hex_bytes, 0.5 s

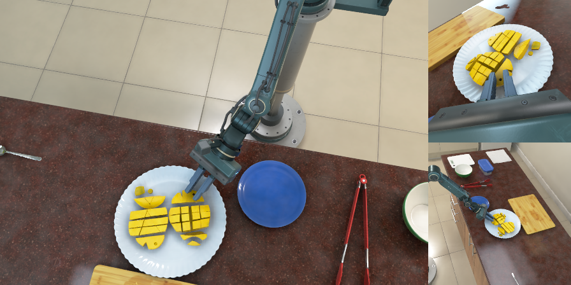R -53 906 240, -55 57 -61, -74 0 67, 16. Camera 947, 0 93 38, 100 0 0

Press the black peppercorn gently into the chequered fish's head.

8218027E1800800800FF6
